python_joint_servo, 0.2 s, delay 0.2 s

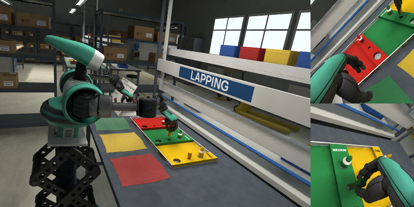R joints 96 15 -96 76 56 -93 105, 604 -63 951, 1 0 -100, 72 -69 0, 14, tips 15 30 124, 24 60 125, 6 60 125, -10 43 56, -22 42 51. L joints 71 90 -60 140 70 -66 44, 403 251 1012, -1 0 -100, -99 17 1, 54, tips 15 -12 125, 24 -81 126, 6 -81 125, -10 -40 66, -21 -39 60. Torso joints 263. Base. Camera -85 -1187 1491, 43 86 -27, 90 -41 11
right.servo_j([1.679, 0.270, -1.683, 1.324, 0.973, -1.628, 1.838])
right.gripper.move(0.014)
right.move_thumb(0.015, 0.030, 0.124)
right.move_index(0.024, 0.060, 0.125)
right.move_middle(0.006, 0.060, 0.125)
right.move_ring(-0.010, 0.043, 0.056)
right.move_little(-0.022, 0.042, 0.051)
left.servo_j([1.247, 1.572, -1.045, 2.435, 1.214, -1.151, 0.773])
left.gripper.move(0.054)
left.move_thumb(0.015, -0.012, 0.125)
left.move_index(0.024, -0.081, 0.126)
left.move_middle(0.006, -0.081, 0.125)
left.move_ring(-0.010, -0.040, 0.066)
left.move_little(-0.021, -0.039, 0.060)
torso.move(0.263)
base.move(0.000, 0.000, 0.000)

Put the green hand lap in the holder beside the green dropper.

right.servo_j([1.662, 0.273, -1.689, 1.321, 0.960, -1.613, 1.844])
right.gripper.move(0.000)
right.move_thumb(0.016, 0.041, 0.121)
right.move_index(0.023, 0.054, 0.123)
right.move_middle(0.005, 0.054, 0.123)
left.gripper.move(0.055)
left.move_thumb(0.015, -0.011, 0.125)
